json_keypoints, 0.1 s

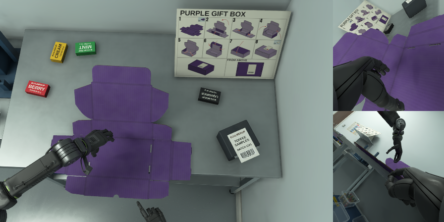R 413 -106 793, 59 41 -69, 57 39 72, 0, tips 27 66 79, 24 92 102, 5 34 54, -8 32 49, -19 32 46. L 620 58 944, 1 -1 -100, -75 66 -1, 70, tips 13 2 104, 18 -81 105, 3 -81 105, -11 -81 102, -23 -81 89. Base. Camera 325 -182 2160, 34 1 -94, 5 -100 1
{"right": {"points": [342.0, -155.2, 875.8, 407.6, -109.8, 785.6, 419.1, -102.1, 800.0], "thumb": [27.4, 65.9, 79.2], "index": [24.2, 92.0, 101.9], "middle": [4.5, 33.6, 53.6], "ring": [-8.4, 31.5, 49.4], "little": [-18.7, 31.8, 45.9]}, "left": {"points": [619.1, 59.6, 1063.6, 586.1, 88.2, 943.1, 653.5, 28.3, 944.1], "thumb": [12.5, 2.0, 104.4], "index": [17.7, -80.9, 105.0], "middle": [3.4, -80.6, 105.1], "ring": [-10.8, -81.0, 101.9], "little": [-23.1, -80.8, 89.5]}, "base": [0.0, 0.0, 0.000]}

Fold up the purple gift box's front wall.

{"right": {"points": [343.1, -155.1, 873.2, 408.6, -110.1, 782.7, 420.2, -102.3, 797.2], "thumb": [27.4, 65.7, 79.7], "index": [24.3, 92.8, 101.9], "middle": [4.5, 33.6, 53.5], "ring": [-8.4, 31.2, 49.6], "little": [-18.5, 31.9, 46.1]}, "left": {"points": [622.3, 42.8, 1016.7, 588.0, 72.2, 896.7, 656.5, 13.3, 896.7], "thumb": [12.6, 2.3, 104.3], "index": [17.6, -80.5, 104.8], "middle": [3.1, -81.0, 105.1], "ring": [-10.8, -80.8, 101.9], "little": [-23.2, -82.4, 88.6]}, "base": [-0.1, -0.2, 0.001]}
